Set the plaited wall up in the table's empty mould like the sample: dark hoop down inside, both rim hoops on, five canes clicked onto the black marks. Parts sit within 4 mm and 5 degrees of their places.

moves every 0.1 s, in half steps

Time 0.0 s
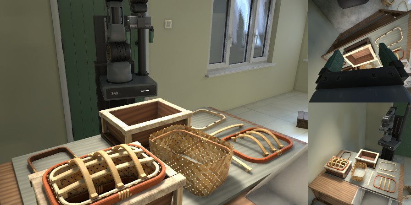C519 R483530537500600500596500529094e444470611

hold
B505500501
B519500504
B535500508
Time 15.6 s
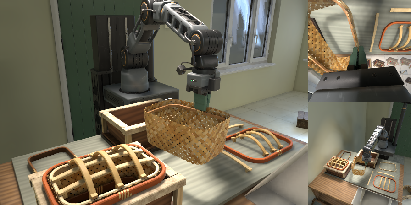C519 R537567429500600500569500573002e499496502

R470452530500478500500
R459476541500470500500
R452490546500466500500
R450498550502462502500
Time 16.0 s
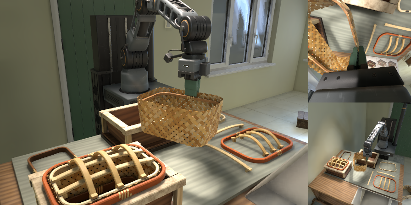C519 R529560437501600500553500585002e494486510

R448500552502462502500
R448500554500462500500
R446498554500462500500
R446498554500462500500
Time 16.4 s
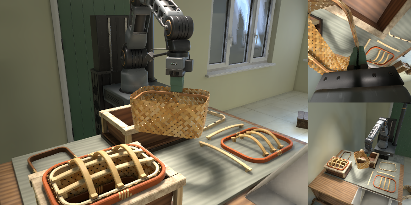C519 R518560448500600500527500596002e487479520

R448500552500464500500
R448500554500464500500
R446498552500462502500
R446498552502462502500
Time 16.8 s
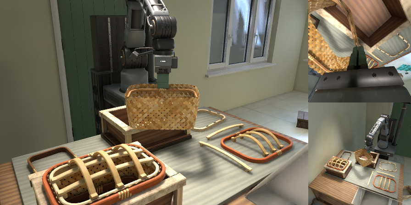C519 R506560459500600500500500600002e481474531

R448498552502462500500
R448500554500462500500
R446500554500464500500
R446500554500464502500
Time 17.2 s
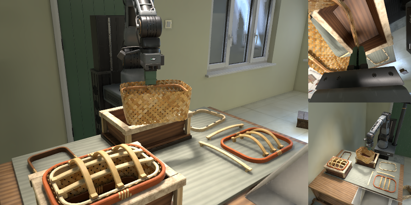C519 R497560469500600500476500597002e476471542

R448498552500462500500
R450498550500464500500
R454498547500468500500
R465500535500474502500
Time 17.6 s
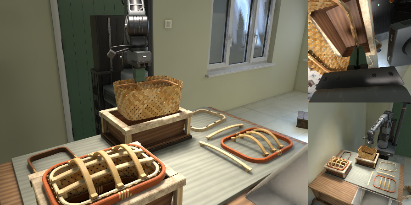C519 R485560480501600500450501586002e474470554

R476500524502482502500
R487500511
R496500502500498500500
hold
